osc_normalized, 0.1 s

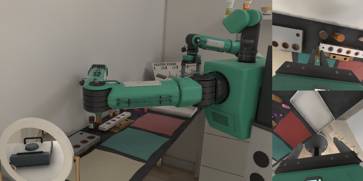R 486 -122 266, 0 0 -100, 0 -100 0, 110. L 535 462 118, 1 0 -100, 48 -88 0, 15. Base. Camera -581 1009 567, 79 -55 -26, -56 -83 3

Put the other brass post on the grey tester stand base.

[0.000, 0.000, 0.000, 0.000, 0.000, 0.000, -1.00, -0.020, 0.117, -0.003, 0.000, 0.000, 0.000, 1.00, 0.000, 0.000, 0.000]
